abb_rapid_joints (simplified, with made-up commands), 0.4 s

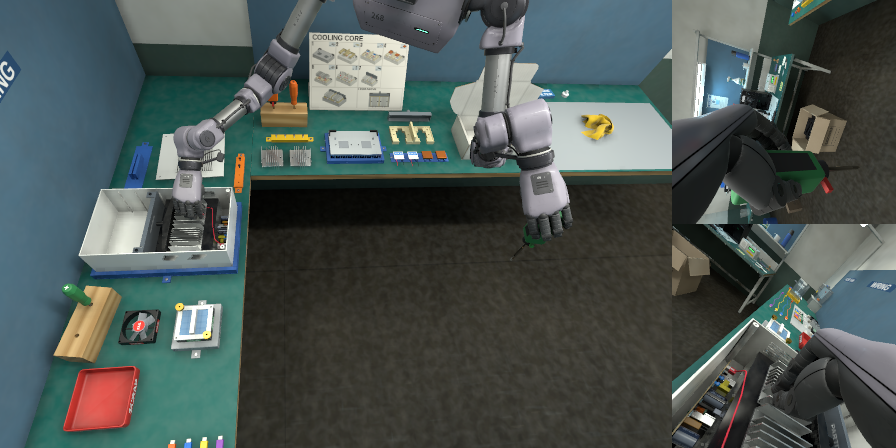R joints 23 18 65 49 -49 -48, 615 -366 142, 21 5 -98, 87 44 21, 0, tips 14 39 124, 21 48 125, 5 50 125, -11 50 122, -29 52 109. L joints 21 21 121 -17 -109 -10, 452 470 460, -15 55 -82, -97 -25 0, 35, tips 15 -22 124, 23 -72 126, 5 -72 125, -13 -72 121, -32 -67 109. Torso joints 698. Base. Camera 1031 199 1067, -52 -16 -84, -41 91 8
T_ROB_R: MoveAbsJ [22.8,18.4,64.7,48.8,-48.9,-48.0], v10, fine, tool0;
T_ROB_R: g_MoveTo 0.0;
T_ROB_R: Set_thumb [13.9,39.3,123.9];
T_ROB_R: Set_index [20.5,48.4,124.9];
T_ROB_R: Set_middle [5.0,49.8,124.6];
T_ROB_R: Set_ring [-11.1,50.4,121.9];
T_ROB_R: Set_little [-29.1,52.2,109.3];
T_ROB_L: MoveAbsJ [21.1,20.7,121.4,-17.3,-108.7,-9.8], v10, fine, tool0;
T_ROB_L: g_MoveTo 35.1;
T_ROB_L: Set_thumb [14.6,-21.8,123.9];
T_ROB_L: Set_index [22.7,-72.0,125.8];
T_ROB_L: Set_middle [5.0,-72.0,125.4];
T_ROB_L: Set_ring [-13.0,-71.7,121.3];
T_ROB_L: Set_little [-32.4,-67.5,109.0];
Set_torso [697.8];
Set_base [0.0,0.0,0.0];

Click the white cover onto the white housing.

T_ROB_R: MoveAbsJ [22.5,18.4,62.9,52.1,-45.6,-50.8], v40, fine, tool0;
T_ROB_R: g_MoveTo 0.3;
T_ROB_R: Set_thumb [15.3,43.7,123.1];
T_ROB_R: Set_index [20.5,49.4,124.9];
T_ROB_R: Set_middle [5.0,49.5,124.4];
T_ROB_R: Set_ring [-11.3,51.1,121.9];
T_ROB_R: Set_little [-29.6,52.5,109.3];
T_ROB_L: MoveAbsJ [21.3,20.7,121.4,-17.4,-108.8,-9.9], v10, fine, tool0;
T_ROB_L: g_MoveTo 20.2;
T_ROB_L: Set_thumb [21.8,-73.9,95.8];
T_ROB_L: Set_index [19.7,-40.9,114.6];
T_ROB_L: Set_middle [5.0,-55.0,120.2];
T_ROB_L: Set_ring [-12.0,-65.0,120.2];
T_ROB_L: Set_little [-34.4,-64.1,108.8];
Set_base [0.0,0.1,0.0];
